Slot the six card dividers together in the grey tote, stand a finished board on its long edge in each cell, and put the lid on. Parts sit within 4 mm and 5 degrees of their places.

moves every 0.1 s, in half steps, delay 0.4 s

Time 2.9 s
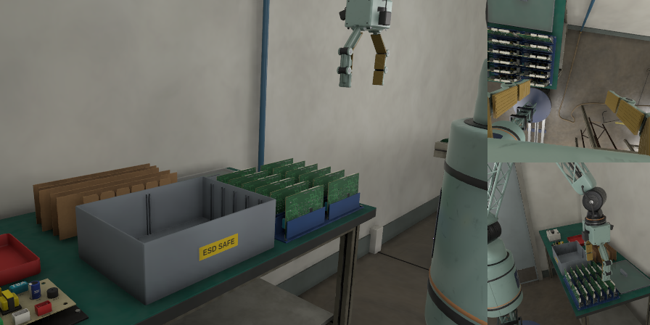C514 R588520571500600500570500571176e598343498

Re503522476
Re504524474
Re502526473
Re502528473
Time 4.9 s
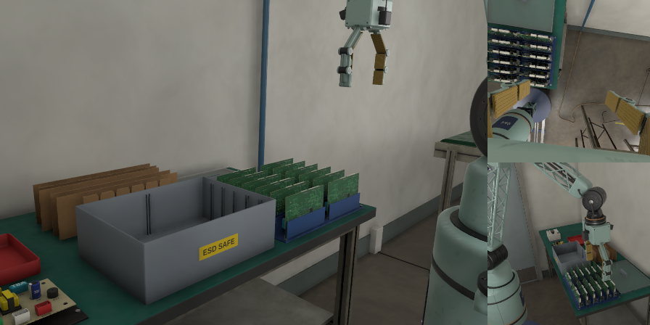C514 R588520571500600500570500571176e601370473

Re500512496
R500502500
hold
hold
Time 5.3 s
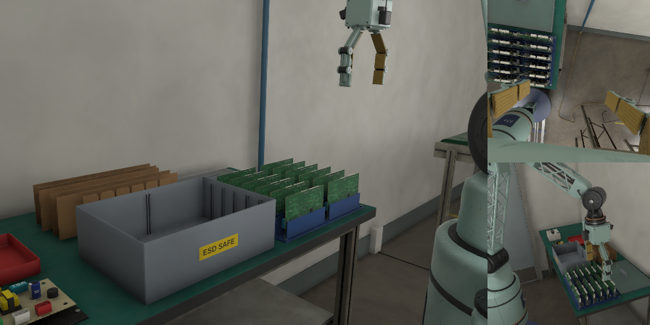C514 R588519571500600500570500571176e602374470

hold
hold
R477506491500506500460
R453512478500514500460
R426520464500522500460
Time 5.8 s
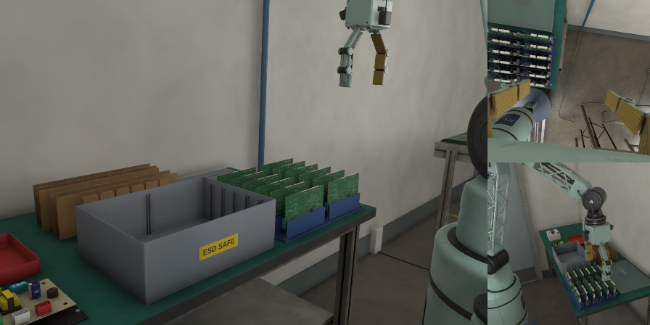C514 R588520571500600500570500571176e602376470

R411524454500526500500
R399526450499528502460
R398528449499528502460
R399528450500528504460
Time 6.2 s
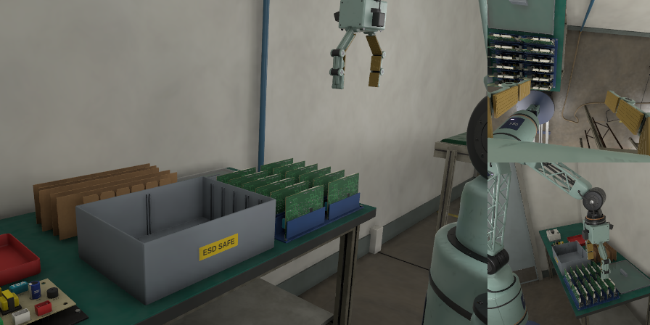C514 R582521568500600500575500566170e600376469

R398528449500528504460
R399526450500530504460
R398528449498530503460
R398528449497530505460
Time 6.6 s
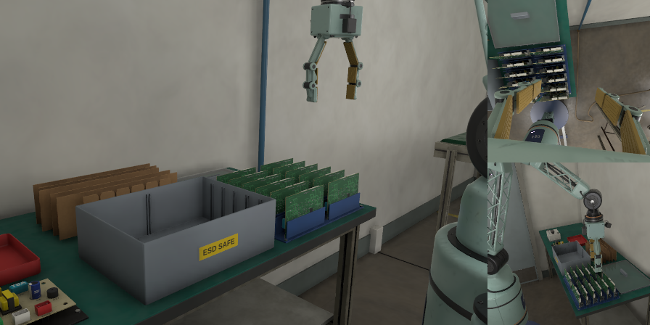C514 R562527558502600501587498550131e592375466

R397528451497528505460
R398528449497528505460
R398528449500530504460
R398528449500530504474
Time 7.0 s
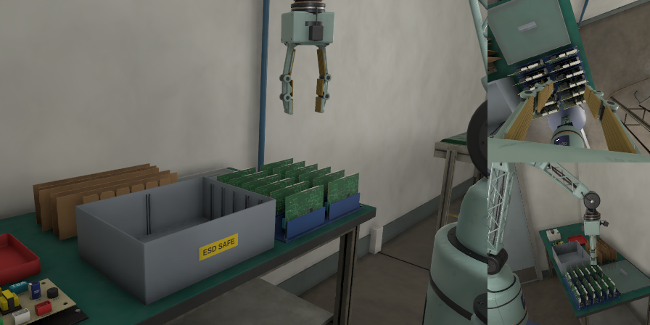C514 R541532547502600501595497530074e583376463

R397528451499530506500
R398528452497530505500
R399528450497530505500
R397528451498530503500
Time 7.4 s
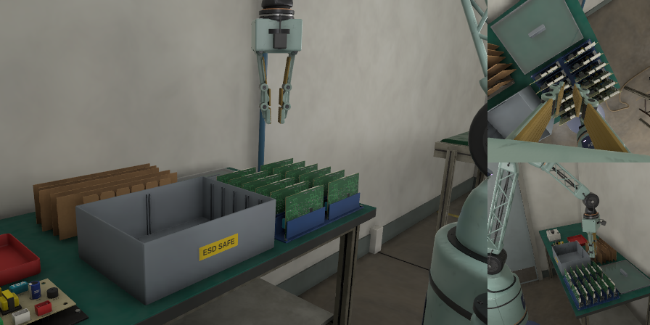C514 R520538537502600501600498509016e573378463

R397528451500530504500
R397530451499528506500
R399528450499528506500
R397528451497530505500
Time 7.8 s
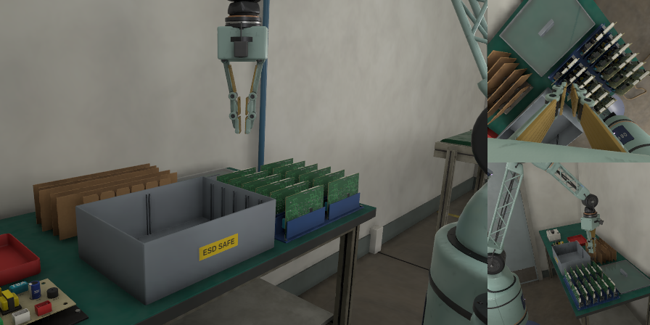C514 R499544526502600501599498487012e561381462

R395528450498530503500
R397528451498530503500
R397528451500530504500
R398528452500530504500
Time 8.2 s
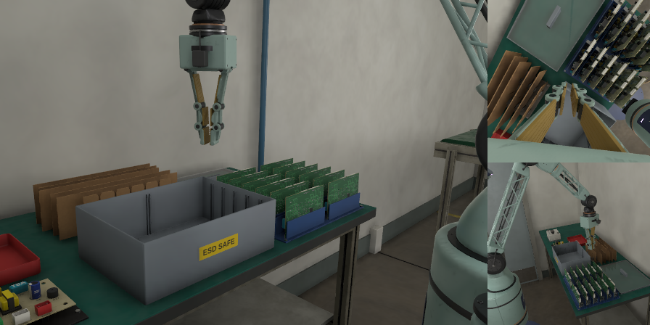C514 R478550516502600501594499467012e547386460

R398528452500528504500
R405528456499528506500
R418528461499526506500
R444534473498518503500
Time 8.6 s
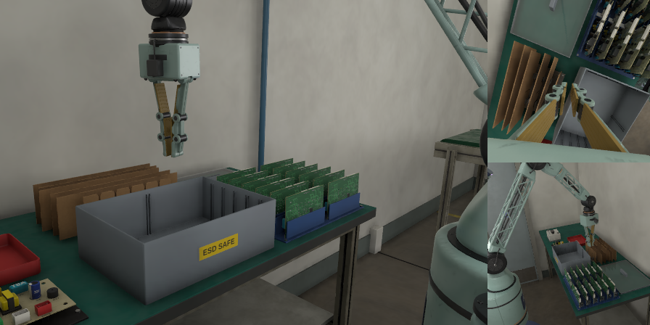C514 R457555505502600501585499447012e533392458

R467540485
R488528497
R497510501
R502500501500500504500
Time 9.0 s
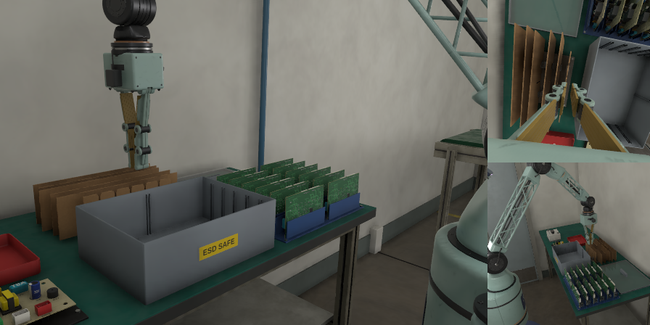C514 R439561496502600501573499432012e520400455

hold
hold
R496512502
R496526502
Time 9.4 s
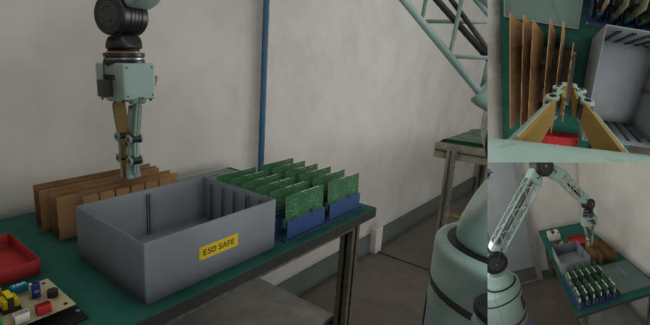C514 R436565495501600500572499430012e515403455

R496534502
R499532502
R497528501
R500526500
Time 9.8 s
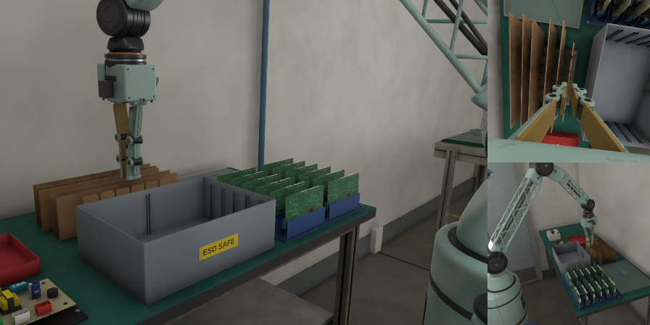C514 R436567495500600500572500430012e515403456

R500516500
hold
hold
R500498500500500500488
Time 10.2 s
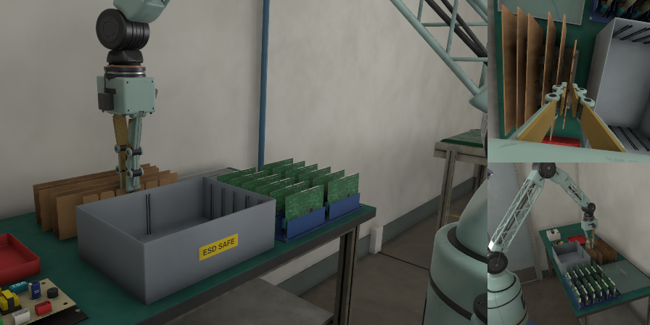C514 R435573495500600500572500430012e512407457

hold
hold
hold
hold
hold
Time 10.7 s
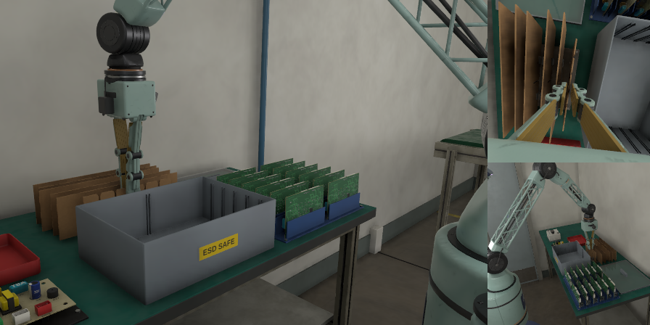C514 R435575495500600500572500430012e511407458

R500476500
R500450500
R501416498
R502398497
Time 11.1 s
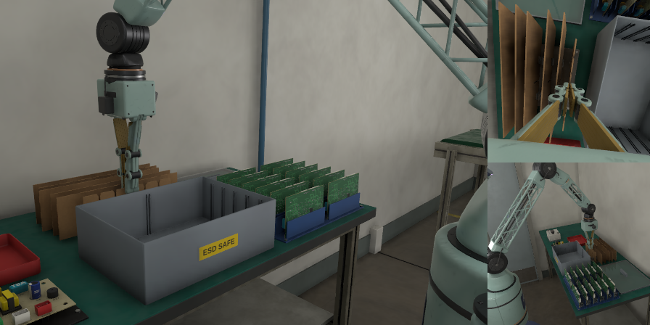C514 R435575495500600500572500430002e511407458

R513388487
R523396479498498499500
R526428476500486500500
R525458478501472498500
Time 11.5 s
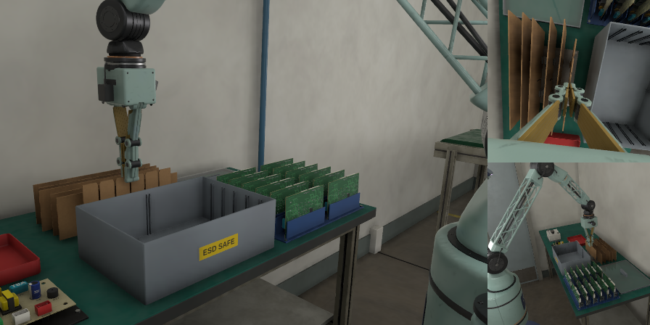C514 R435566495499600500572500430002e515403456

R521482480499464497500
R520488479499462497500
R520492479501460498500
R523492479503460499500
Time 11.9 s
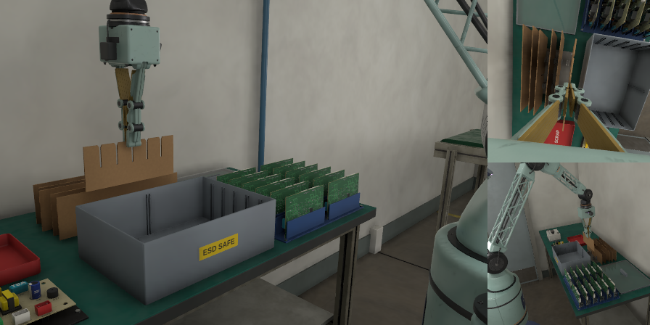C514 R439545492498600501574502433002e527393449

R525492478503460499500
R526496476501462498500
R527496472501462498500
R529498471501462498500
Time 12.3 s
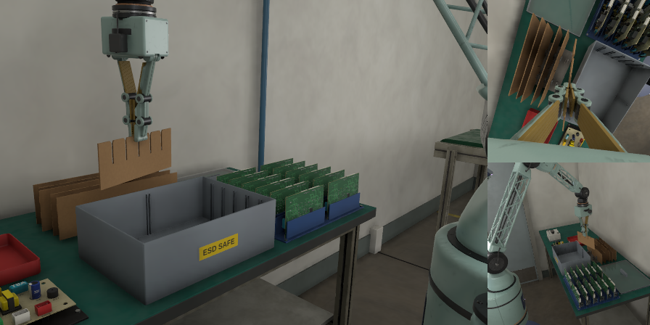C514 R443542487499600501590501456002e532389446

R532500470501462498500
R529500471501460498500
R531500469499460497500
R531500469499462497500
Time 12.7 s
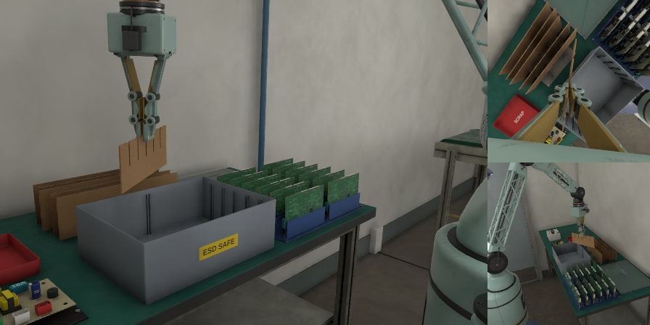C514 R449541482498600503598502483002e536385442

R531498472500462500500
R531498472500462500500
R531500472500460500500
R531500469501462498500
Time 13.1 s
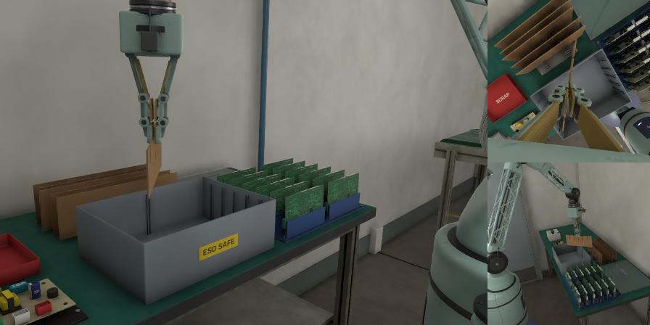C514 R455541476498600504599502511002e542382438

R531500469501462498500
R529500471501462498500
R526500476501460498500
R521504480501464498500
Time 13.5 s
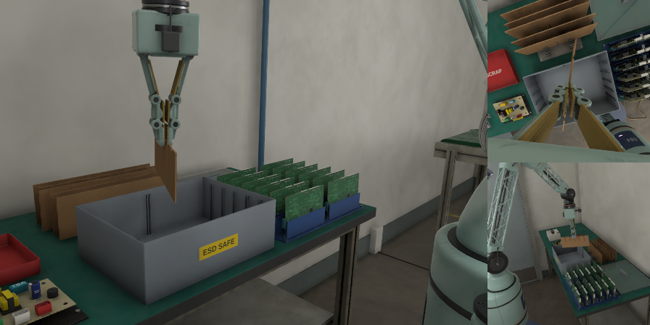C514 R461540470496600504592502539002e547379434

R517512484500476500500
R516522486498488499500
R511518490
hold
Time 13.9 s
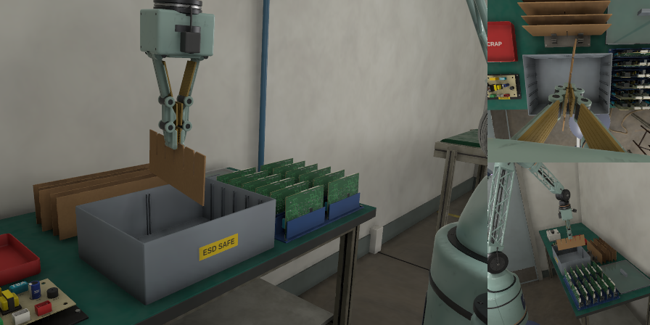C514 R468541465495600505578501563002e553376430

hold
hold
R497500498
R494500499
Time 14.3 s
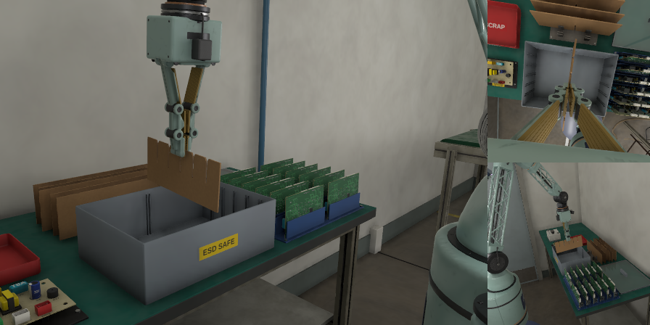C514 R471544462495600504570501572002e553376430

R496508500
R498518499
R502522497
R506518494
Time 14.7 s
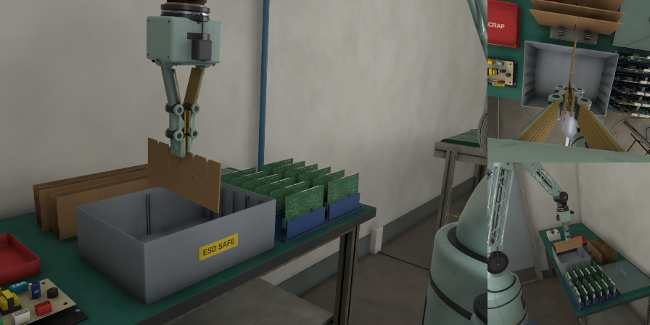C514 R471544462495600504570501572002e553376430

R505518496
R501524498
R495536504496500495500
R493548507494500491500
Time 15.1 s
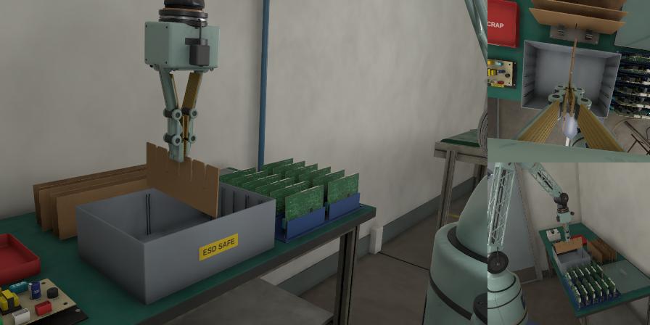C514 R470547461496600504570500572002e550377430

R493564507493500493500
R495572504
R498572503500500500500
R500568500
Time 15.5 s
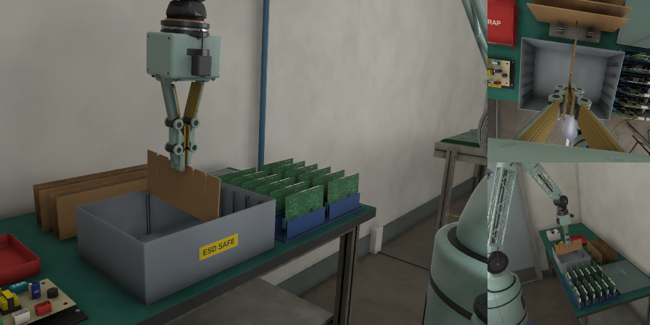C514 R470552461496600503570500572002e547378432

R500552500
R500536500
R502518501
hold
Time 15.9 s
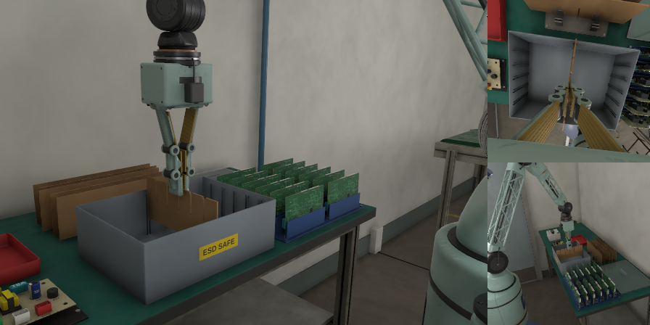C514 R469566462500600500570500572002e534386438

hold
hold
R500500500500500500510
R500500500500500500506
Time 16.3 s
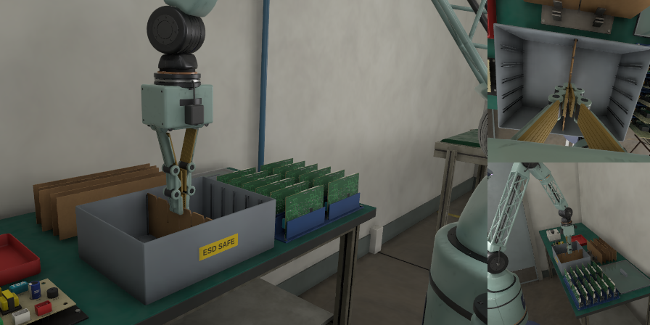C514 R469574462500600500570500572002e528390440

hold
hold
R498496499
R500476500
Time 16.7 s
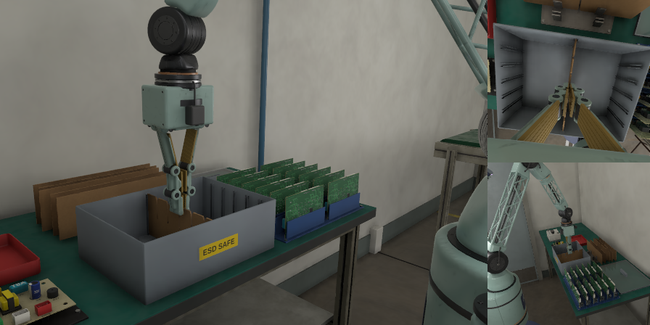C514 R469574462500600500570500572005e528390440

R499454502
R493438512500496500500
R482438522500492500500
R480458525500480500500
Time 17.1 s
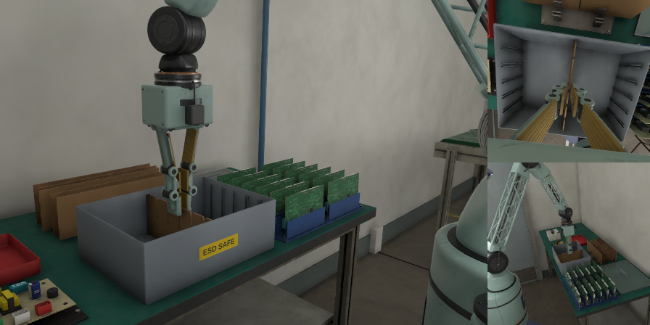C514 R469574462500600500570500572012e528390440

R481482523500468500500
R476498528501462498500
R475500534501460498500
R471500536500460500500
